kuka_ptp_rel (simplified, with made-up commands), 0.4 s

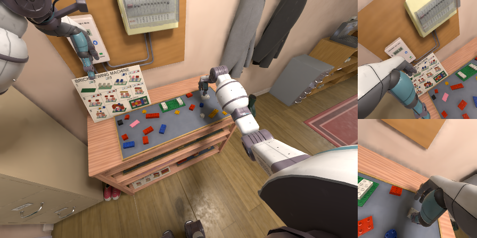R joints 45 29 -5 76 25 -68 6, 830 -463 857, 1 1 -100, 99 -13 1, 41, tips 21 28 153, 33 89 154, 9 90 155. L joints 87 39 -49 115 52 -105 55, 688 129 1251, 0 0 -100, -100 0 0, 119, tips 22 14 152, 30 -130 154, 6 -130 154. Torso joints 528. Camera 150 -25 1497, 59 -21 -78, -33 -94 0

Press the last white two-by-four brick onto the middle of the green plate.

R: PTP_REL {A1 -0.42, A2 0.60, A3 0.70, A4 -2.35, A5 -0.04, A6 2.10, A7 -0.52}
R: GRIP(42.4)
L: PTP_REL {A1 0.01, A2 0.02, A3 0.02, A4 0.10, A5 0.02, A6 -0.05, A7 0.05}
